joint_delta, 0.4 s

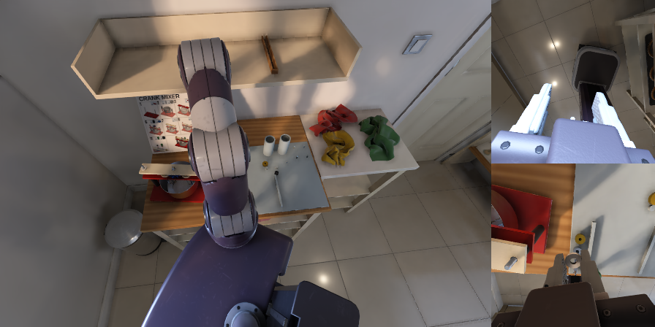R joints 55 20 34 115 -4 11 -6, 224 -428 191, -1 -1 -100, -71 -70 1, 23. L joints 17 -11 34 132 0 25 -17, 260 249 293, 0 0 -100, 0 -100 0, 60. Torso joints 836. Base. Head -67 58. Camera -32 -64 897, 21 -48 -85, -92 -40 0

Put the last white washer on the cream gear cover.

R362463462504535576546477 L501500500500502501497500 B500500500 E501500
